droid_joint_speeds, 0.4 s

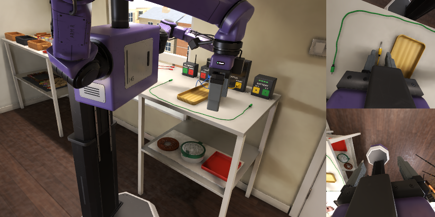R joints 152 29 43 106 -14 -89 74, 449 -137 293, 0 0 -100, 0 -100 0, 94. L joints 76 110 91 113 -39 -96 -70, 321 464 98, -5 -37 -93, -99 13 0, 30. Torso joints 808. Base. Camera 540 -715 537, -35 82 -45, 91 42 5

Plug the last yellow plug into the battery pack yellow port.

[-0.01, -0.01, 0.00, -0.01, 0.00, 0.00, 0.00, 0.00, -0.01, -0.03, -0.10, -0.04, -0.07, 0.11, -0.09, 0.68, 0.000, 0.000, 0.000, 0.000]
